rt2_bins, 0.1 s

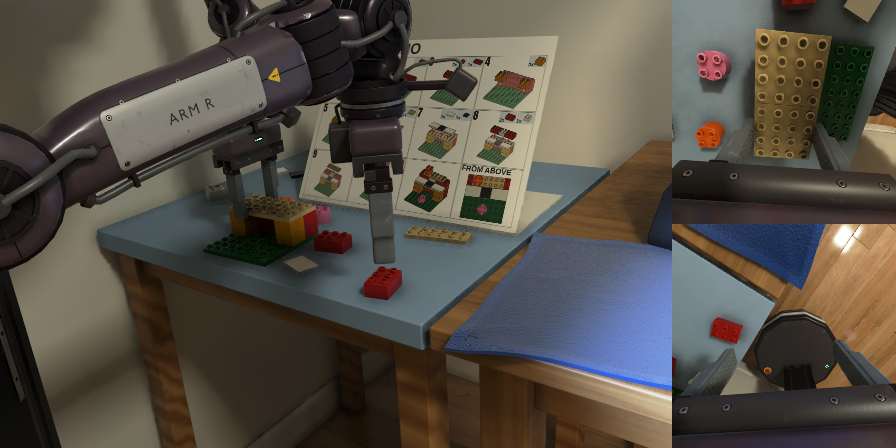R 372 44 885, 0 0 -100, 0 -100 0, 110. L 181 382 812, 0 0 -100, -57 -82 0, 63. Base. Camera 365 -581 1129, -6 93 -35, 100 3 -9

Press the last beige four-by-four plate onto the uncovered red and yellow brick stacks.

0 128 128 128 128 128 128 0 128 128 132 128 128 128 132 128 128 128
